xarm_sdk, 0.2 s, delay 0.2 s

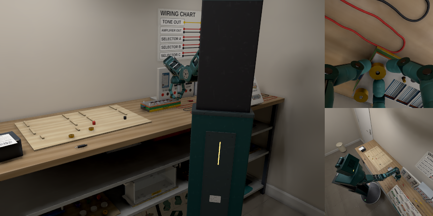R 530 237 61, 0 0 -100, -70 71 0, 26, tips 0 -22 152, 18 11 152, -18 10 152. Base. Camera -1162 88 503, 95 14 -29, 15 -99 2
arm.set_servo_cartesian([529.9, 236.8, 60.8, 180.0, -0.3, -135.6])
arm.set_gripper_position(149)
arm.move_thumb(0.0, -21.8, 152.0)
arm.move_index(18.2, 10.5, 151.8)
arm.move_middle(-18.1, 10.5, 151.6)
base.move(0.0, 0.0, 0.0)

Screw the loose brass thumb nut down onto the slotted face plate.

arm.set_servo_cartesian([530.9, 236.3, 60.8, 179.7, 0.0, -88.3])
arm.set_gripper_position(128)
arm.move_thumb(0.0, -19.8, 152.5)
arm.move_index(16.0, 9.2, 152.8)
arm.move_middle(-16.7, 9.8, 152.6)
